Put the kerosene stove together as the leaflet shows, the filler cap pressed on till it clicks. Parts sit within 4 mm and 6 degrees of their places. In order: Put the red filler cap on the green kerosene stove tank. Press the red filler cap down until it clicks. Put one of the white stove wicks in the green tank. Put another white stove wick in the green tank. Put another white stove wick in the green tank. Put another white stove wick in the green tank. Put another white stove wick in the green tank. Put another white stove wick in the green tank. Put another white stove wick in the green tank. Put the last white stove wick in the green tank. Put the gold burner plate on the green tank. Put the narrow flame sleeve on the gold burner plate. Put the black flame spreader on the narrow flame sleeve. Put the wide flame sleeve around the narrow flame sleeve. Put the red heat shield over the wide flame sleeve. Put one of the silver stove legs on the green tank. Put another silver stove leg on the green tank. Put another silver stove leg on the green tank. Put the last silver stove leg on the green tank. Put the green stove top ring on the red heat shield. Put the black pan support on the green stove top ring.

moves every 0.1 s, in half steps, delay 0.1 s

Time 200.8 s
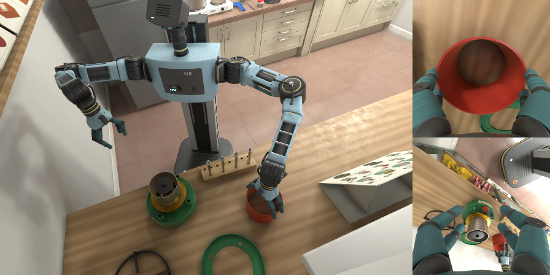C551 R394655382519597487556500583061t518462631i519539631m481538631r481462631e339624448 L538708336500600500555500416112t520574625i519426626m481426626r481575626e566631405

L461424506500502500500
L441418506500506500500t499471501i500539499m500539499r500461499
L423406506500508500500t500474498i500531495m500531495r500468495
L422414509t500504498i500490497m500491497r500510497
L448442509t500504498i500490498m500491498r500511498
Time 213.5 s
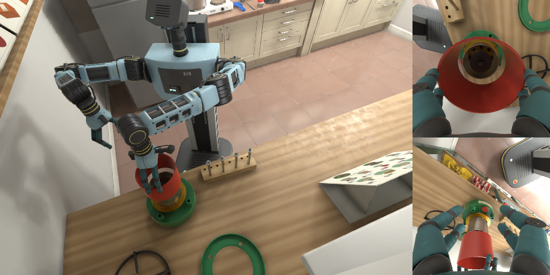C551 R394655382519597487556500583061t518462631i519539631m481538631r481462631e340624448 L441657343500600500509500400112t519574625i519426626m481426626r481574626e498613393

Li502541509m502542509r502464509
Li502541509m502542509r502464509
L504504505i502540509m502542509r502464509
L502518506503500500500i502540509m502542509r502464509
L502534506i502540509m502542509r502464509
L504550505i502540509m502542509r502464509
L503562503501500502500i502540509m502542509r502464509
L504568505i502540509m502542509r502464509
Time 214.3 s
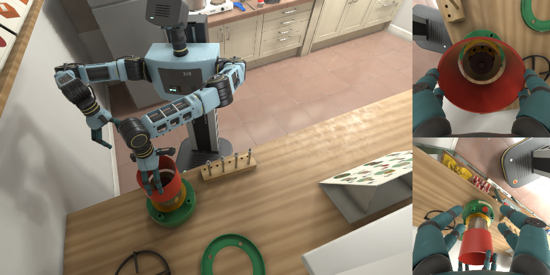C551 R394655382519597487556500583061t518462631i519539631m481538631r481462631e340624448 L441661344500600502509502400112t519574625i519426626m481426626r481574626e499615392

L503570503i502540509m502542509r502464509
L504568502i502540509m502542509r502464509
L503562503i502540509m502541509r502464509
L503552503i502540509m502541509r502464509
L503538503i502540509m502541509r502464509
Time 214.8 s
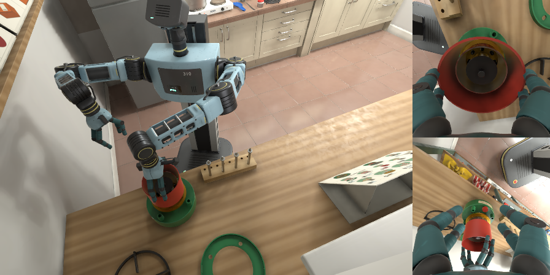C551 R394655382519597487556500583061t518462631i519539631m481538631r481462631e340624448 L441675344500600502509502400112t519574625i519426626m481426626r481574626e502620390

L503528503i502540509m502541509r502464509
L504520502i502540509m502541509r502464509
L504516502i502540509m502541509r502464509
L504512502i502540509m502541509r502464509
L503506503i502540509m502541509r502464509
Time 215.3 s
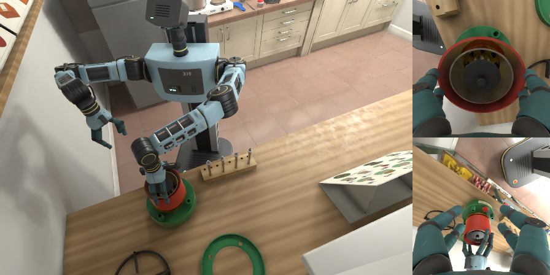C551 R394655382519597487556500583061t518462631i519539631m481538631r481462631e339624448 L441682344500600502509502400112t519574625i519426626m481426626r481574626e503623389

Li502540509m502541509r502464509
Li502540509m502541509r502464509
Li502540509m502541509r502464509
Li502540509m502541509r502464509
L503500503t498483506i501530508m501531508r501473508
Lt499494503i500510504m500510504r500491504
Lt500501499i500499499m500499499r500501499
Lt500503498i500497498m500497498r500503498
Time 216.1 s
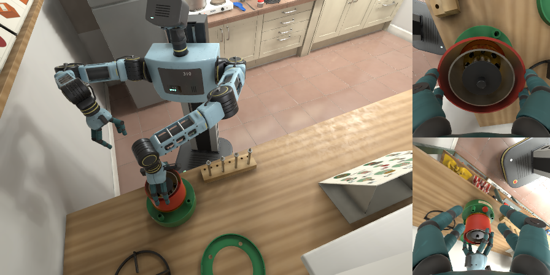C551 R394655382519597487556500583061t518462631i519539631m481538631r481462631e340624448 L441683344500600502509502400112t519575625i519425625m481425625r481575626e503623389

Lt500505497i500495497m500495497r500505497
Lt500509495i500492495m500491494r500509494
Lt500507497m500493496r500507496
hold
L501496502i500498499r500502499
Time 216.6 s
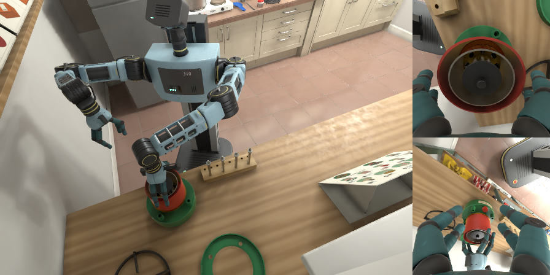C551 R394655382519597487556500583061t518462631i519539631m481538631r481462631e340624448 L441683344500600502509502400112t519585620i519417620m481416620r481584620e503623389

L501482502
L501464502
L504446502
L505434503
L507416505
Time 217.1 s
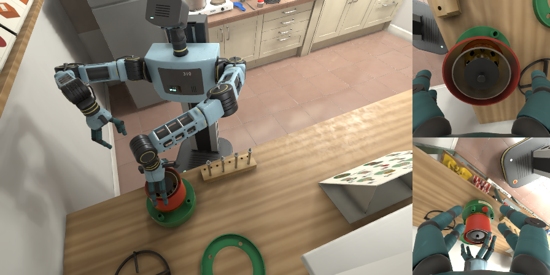C551 R394655382519597487556500583061t518462631i519539631m481538631r481462631e340624448 L441678344500600502509502400112t519585620i519415620m481415620r481585620e502622389

L508400509500498500500
L513388516500494503500
L519384521500490503500e512444518
L524394527499488506500
L529410530499486506500
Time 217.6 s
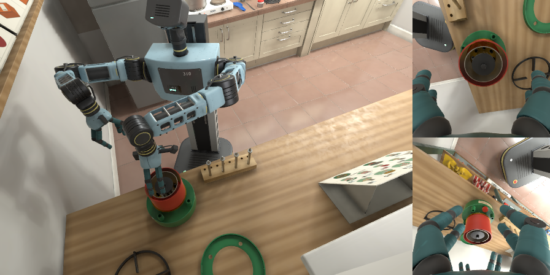C551 R394655382519597487556500583061t518462631i519539631m481538631r481462631e340624448 L443656346498600501513501401112t519585620i519415620m481415620r481585620e505611392

L536432532499484506500
L548450531499484506500
L569466532499482508500
L592478531499478508500
L614490534498476510500
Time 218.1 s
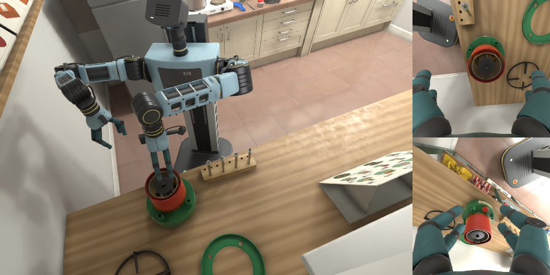C551 R393655382519597487556500583061t518462631i519539631m481538631r481462631e339624448 L453645352493600499525501403112t519585620i519415620m481415620r481585620e520604394

L630500534498476510500
L637508533498476510500
L640514531498478507500
L639520529498478507500e632526555
L635522527498478507500
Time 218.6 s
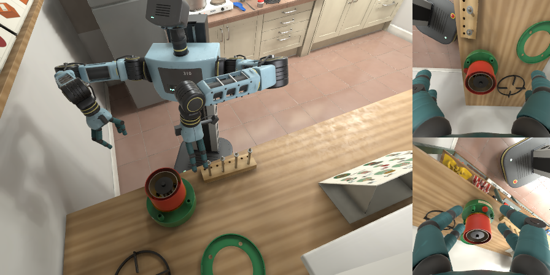C551 R394655382519597487556500583061t518462631i519539631m481538631r481462631e339624448 L478646357487599494540500408112t519585620i519415620m481415620r481585620e549606401

L625522525498480507500
L610522522498484504500
L586518518500488503500
L566516511498490501500
L540510509
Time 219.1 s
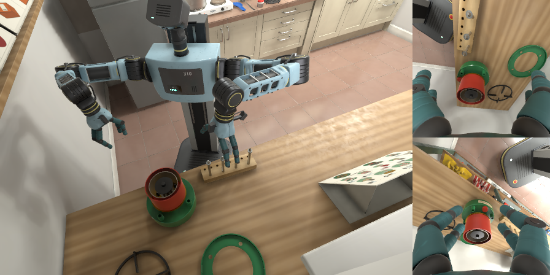C551 R394655382519597487556500583061t518462631i519539631m481538631r481462631e340624448 L498650361484598491549500413112t519585620i519415620m481415620r481585620e565612411

hold
hold
hold
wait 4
L498498501
hold
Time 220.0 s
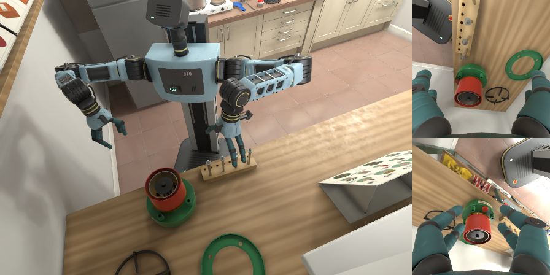C551 R394655382519597487556500583061t518462631i519539631m481538631r481462631e340624448 L501651361484598490551500414112t519585620i519415620m481415620r481585620e569614413

hold
hold
hold
B501499503
B503495513
B506491528
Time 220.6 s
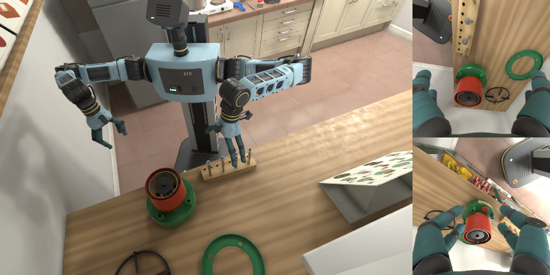C551 R394655382519597487556500583061t518462631i519539631m481538631r481462631e339624447 L501651361484598490551500414112t519585620i519415620m481415620r481585620e568614413

B509486543
B512482556
L498500501 B515478566
B517476572
B517475575
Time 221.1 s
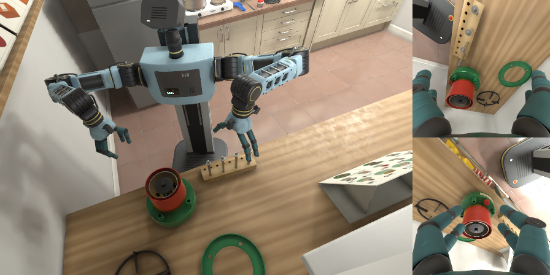C551 R403655368521597490542500591061t518462631i519539631m481538631r481462631e338624424 L512651365486598488564500424112t519585620i519415620m481415620r481585620e570614427

B517476575
B517477572
B515479566
B512482556
B510486544
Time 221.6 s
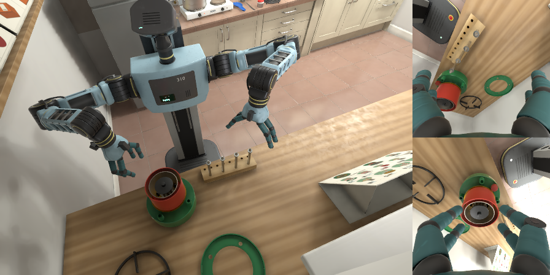C551 R423655347523597497515500599061t518462631i519539631m481538631r481462631e346624381 L528651375490598484583500445112t519585620i519415620m481415620r481585620e566614453

B507490530
B503495515
hold
hold
hold
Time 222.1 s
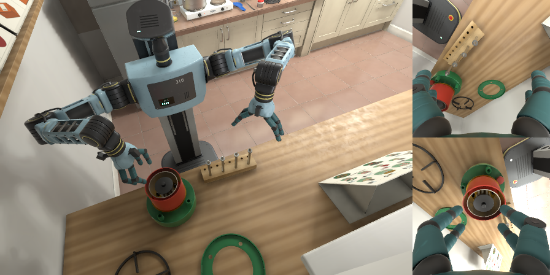C551 R429655343523597498507500600061t518462631i519539631m481538631r481462631e349624373 L532651378491598484587500451112t519585620i519415620m481415620r481585620e565614457

hold
hold
hold
hold
R513504513499492498500t500504500i500496500m500496500r500504500
